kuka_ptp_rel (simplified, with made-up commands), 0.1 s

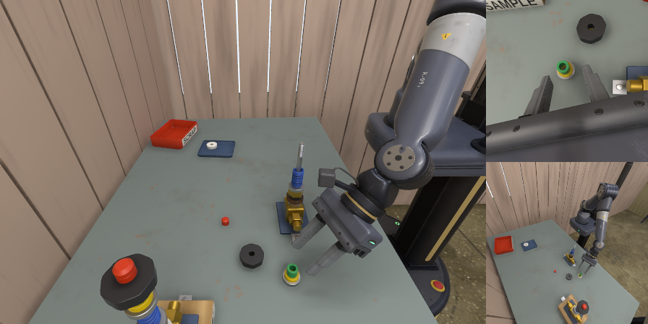R joints -56 56 84 -74 25 104, 469 440 53, 61 19 -77, 30 -96 0, 46. Torso joints 517. Base. Camera 567 711 444, 4 -83 -56, -100 -2 -3

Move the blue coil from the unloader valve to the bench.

PTP_REL {A1 -0.04, A2 -3.70, A3 3.76, A4 -0.12, A5 0.13, A6 0.32}
